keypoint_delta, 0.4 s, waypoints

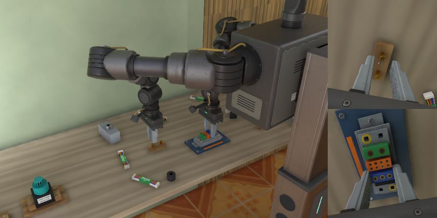R 177 804 1159, 0 100 0, -50 0 87, 33. L -70 794 1110, 0 100 -1, -50 1 87, 26. Base. Camera 858, -1 51 86, 100 3 0

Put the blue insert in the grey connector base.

R500502500505500490494500510
